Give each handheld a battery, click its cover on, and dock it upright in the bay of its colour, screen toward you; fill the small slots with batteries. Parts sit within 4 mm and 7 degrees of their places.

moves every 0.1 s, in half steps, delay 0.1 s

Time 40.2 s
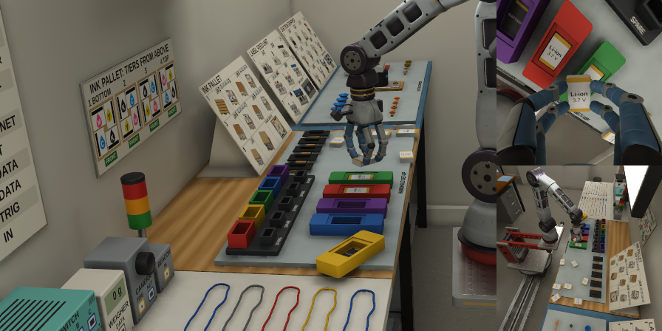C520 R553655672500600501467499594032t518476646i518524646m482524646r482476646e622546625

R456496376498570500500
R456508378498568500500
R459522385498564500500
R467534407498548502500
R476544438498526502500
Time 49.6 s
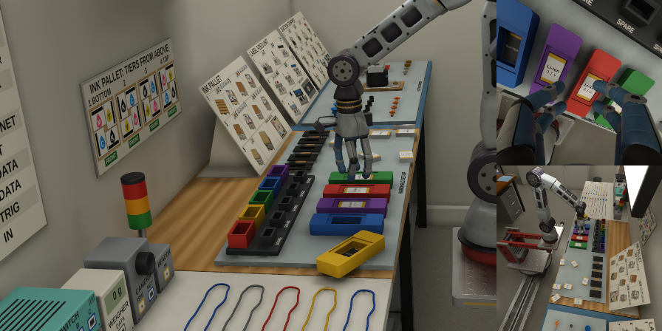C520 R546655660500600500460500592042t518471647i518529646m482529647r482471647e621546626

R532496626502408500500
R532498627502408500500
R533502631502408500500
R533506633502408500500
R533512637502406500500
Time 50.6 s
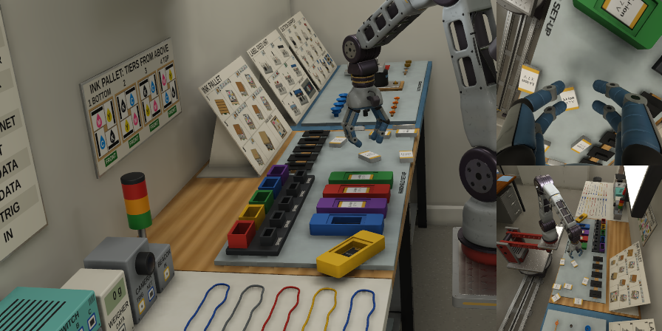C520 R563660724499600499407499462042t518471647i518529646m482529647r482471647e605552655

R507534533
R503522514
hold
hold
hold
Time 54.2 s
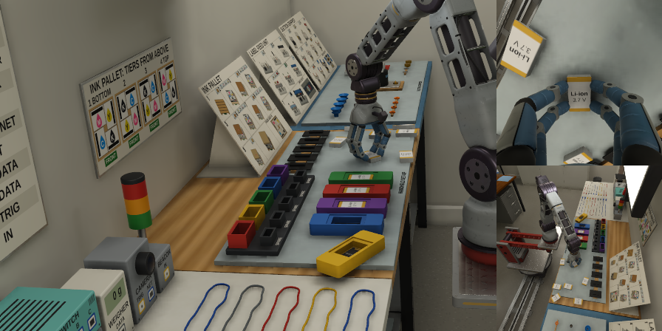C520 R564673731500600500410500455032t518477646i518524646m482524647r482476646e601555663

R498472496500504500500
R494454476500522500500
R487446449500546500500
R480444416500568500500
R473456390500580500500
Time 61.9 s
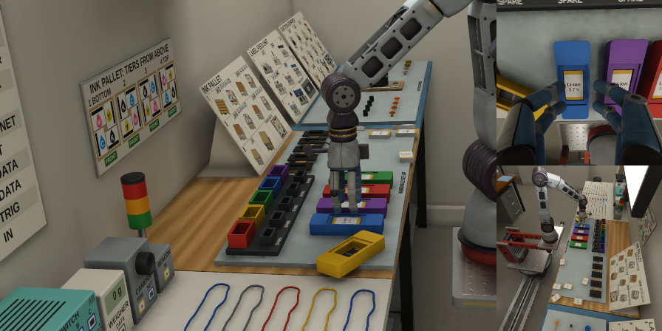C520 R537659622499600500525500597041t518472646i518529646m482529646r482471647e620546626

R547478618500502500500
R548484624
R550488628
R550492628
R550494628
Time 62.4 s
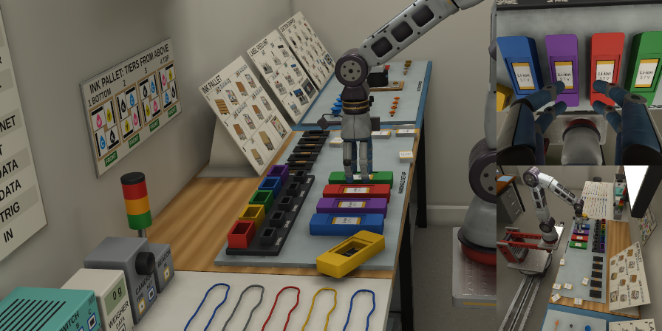C520 R549655652499600499525501597042t518471646i518529646m482529646r482471646e628547623

R550496626
R550496628502502498500
R550498628
R548500628
R548500628
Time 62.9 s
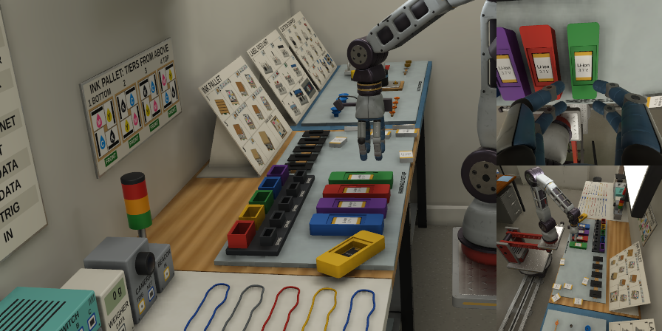C520 R562653684499600498526502596042t518471646i518529646m482529646r482471646e621546626

R549502630
R551504630
R550506628504502500500
R550506628
R548506628
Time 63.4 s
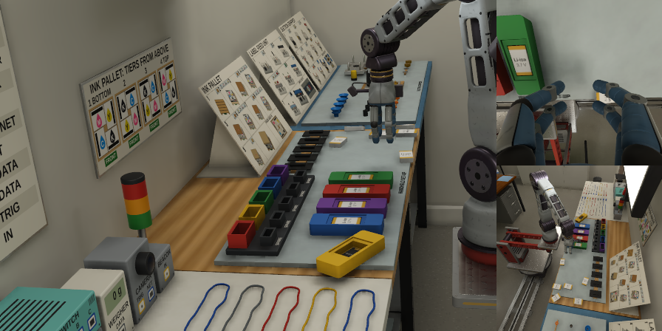C520 R575654715499600499527501596042t518471646i518529646m482529646r482471646e613548643

R549508630502500498500
R549510630
R548514628
R550516626
R550518626
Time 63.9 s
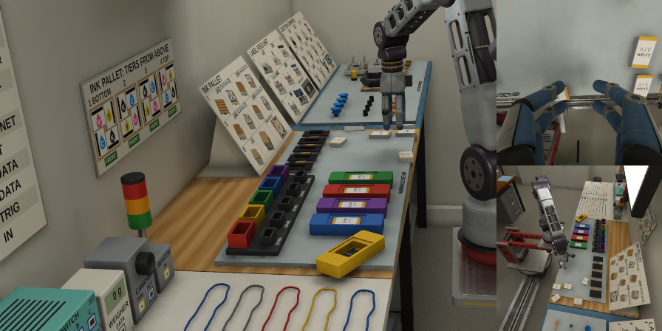C520 R587656747500600499527501596042t518471646i518529646m482529646r482471646e611555667

R548524622
R543530610502502500500
R532534587
R522532560
R511526531
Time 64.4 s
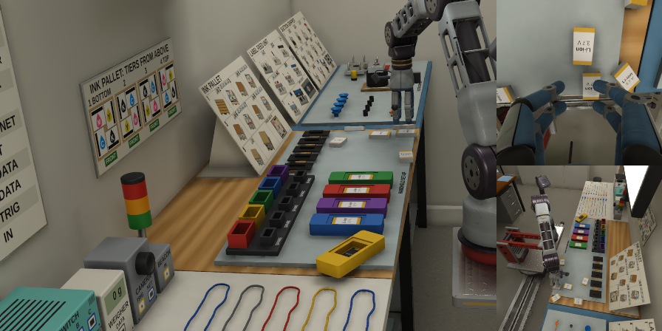C520 R598663773500600499528501596042t518471646i518529646m482529646r482471646e612567687

R505518514
hold
R500504500
hold
hold
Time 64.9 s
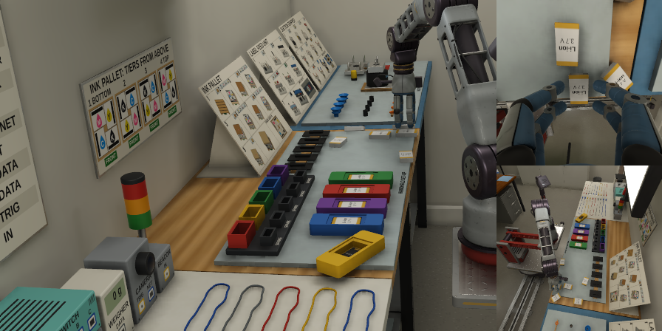C520 R599666776500600500528500596042t518471646i518529646m482529646r482471646e612568689

hold
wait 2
R502506500
R502510500
R504516498500502500500
R504518498
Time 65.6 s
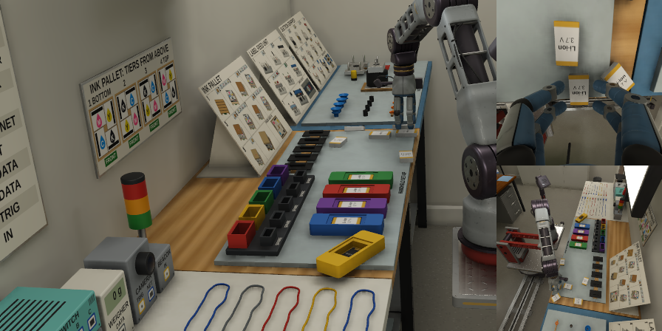C520 R599668776500600500529500596042t518471646i518529646m482529646r482471646e612568689

R504522498
R502520500
R502518500
R502512500
R500508500
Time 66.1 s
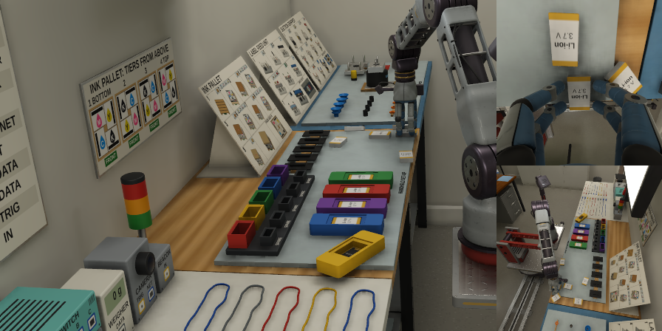C520 R600673776500600500529500596042t518471646i518529646m482529646r482471646e612569691

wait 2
Rt500501500i500499500m500499500r500501500
Rt500505500i500495500m500495500r500505500
Rt500508500i500492500m500492500r500508500
hold
Rt500503499i500495499m500495499r500504499
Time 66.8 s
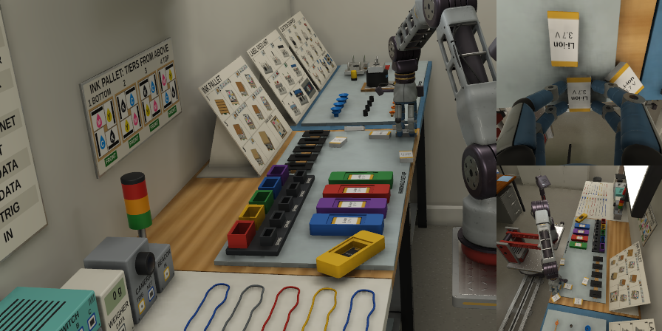C520 R600673776500600500529500596034t518475647i518525647m482525647r482475646e612569691

Rt500506498i500490497m500491497r500509497
Rt500508497i500487496m500487496r500512496
Rm500488496
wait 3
R500486500
R500470496
R492456475500494500500
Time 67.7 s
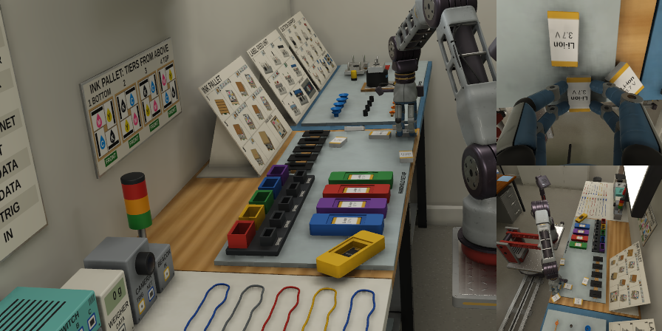C520 R600671776500600500529500596032t518476646i518524646m482524646r482476646e612568690

R481454446500486500500
R469456411500478500500
R463464387500474500500
R460472373498474500500
R458478371498474500500
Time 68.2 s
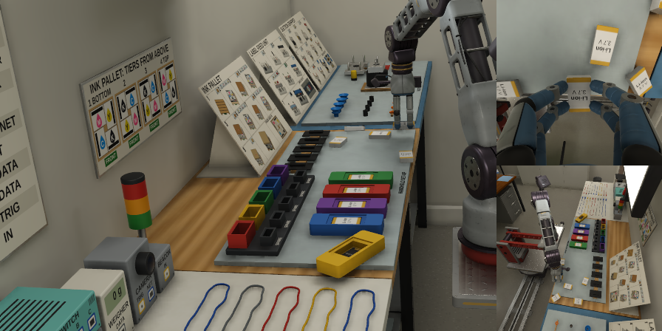C520 R593661757500600501514499599032t518476646i518524646m482524646r482476646e611557670

R456482372498476500500
R455486370498476500500
R455488370498478500500
R457490369498478500500
R457490369498478500500
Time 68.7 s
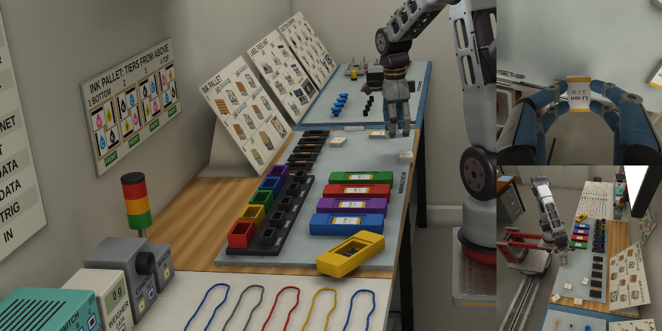C520 R582657724500600501493499600032t518476646i518524646m482524646r482476646e614548644

R455492370498478500500
R455492370498478500500
R455494370498480500500
R455494370498480500500
R455496370498480500500
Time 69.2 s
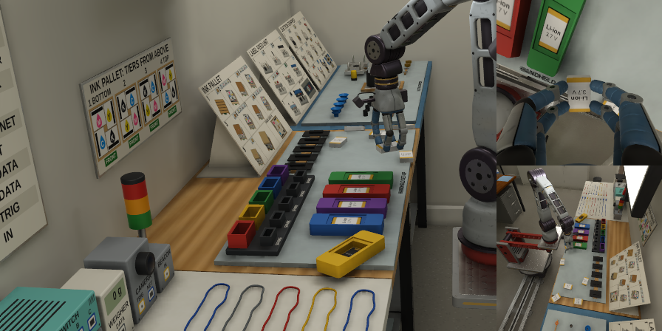C520 R571656691500600501475499597032t518476646i518524646m482524646r482476646e623547624

R455498370498478500500
R455498370498478502500
R455498370498480502500
R455498368498480500500
R455500368496480500500
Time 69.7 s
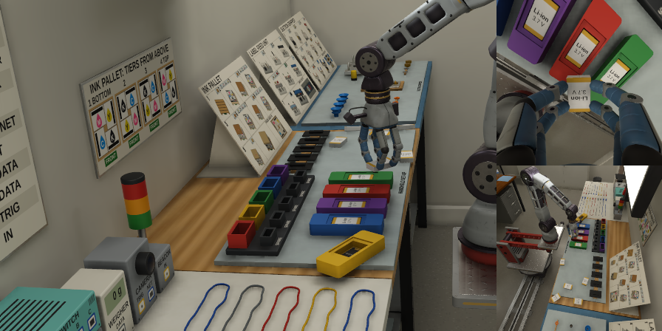C520 R560655659500600501458499591032t518476646i518524646m482524646r482476646e635548620

R453500370496480500500
R453502370496480500500
R453504368498480500500
R453504368498480500500
R453506368498480500500
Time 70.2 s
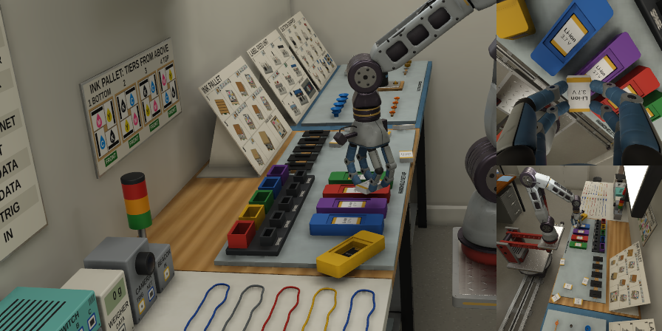C520 R549656626500600501442499582032t518476646i518524646m482524646r482476646e631547626

R453508368496480500500
R453510368496482500500
R454516374498484500500
R457522382498486500500
R465526405498490500500
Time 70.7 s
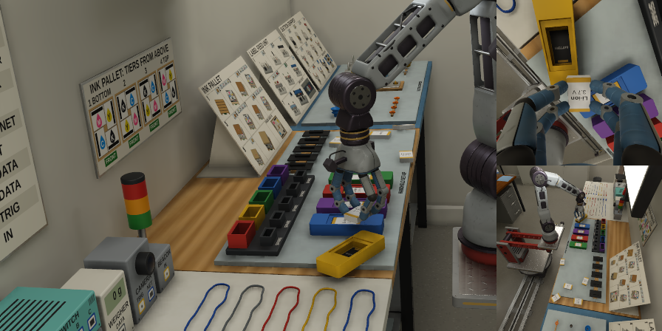C520 R539659594501600501430499571032t518476646i518524646m482524646r482476646e612547622

R473526432
R484522461
R492516483
R497510494
hold
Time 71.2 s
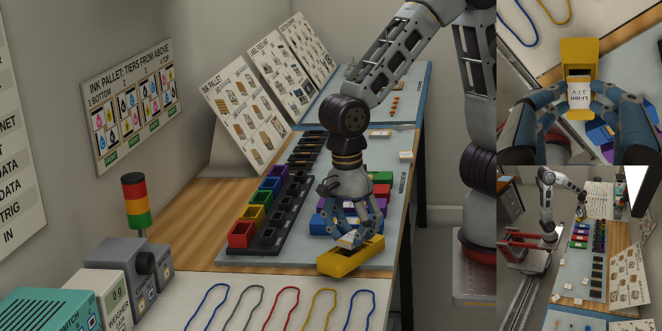C520 R534664582500600501428500569032t518476646i518524646m482524646r482476646e604548617

hold
hold
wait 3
R498500500498500502500
R496502498
R494504499498502502500
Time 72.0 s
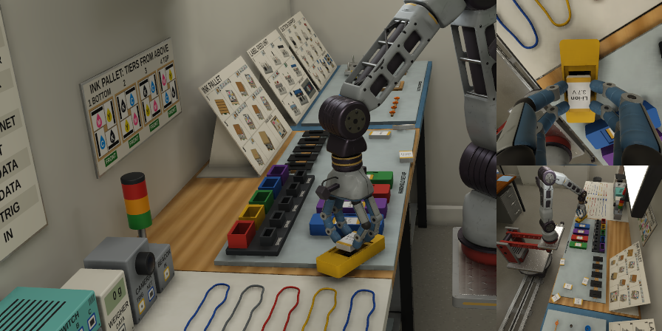C520 R534665582499600499428500569032t518476646i518524646m482524646r482476646e604548617

R494504499
R498506500
R500506500
R500508500
R500506500
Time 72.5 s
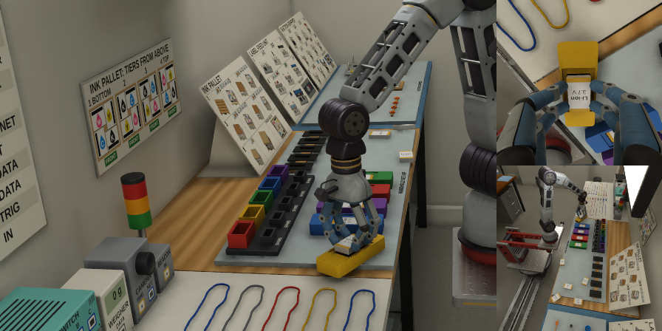C520 R533666581499600499428500570032t518476646i518524646m482524646r482476646e603549616

R500506500
R500504500
hold
hold
R500500500
hold
